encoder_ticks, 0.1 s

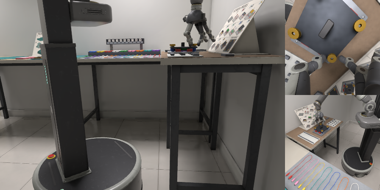R joints 11 45 -8 91 -5 51 -32, 636 -178 915, 0 0 -100, 100 -8 0, 38, tips 0 -32 176, 30 123 159, 0 30 178, -30 122 159. Torso joints 814. Base. Camera -257 -996 909, 52 82 -26, 84 -54 -2
2176,2560,1955,3088,1986,2631,1686,38,0,-32,176,30,123,159,0,30,178,-30,122,159,814,0,0,2048

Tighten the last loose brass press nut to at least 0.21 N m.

2176,2560,1955,3088,1986,2631,1685,36,0,-30,176,30,125,156,0,27,178,-30,125,156,814,0,0,2048
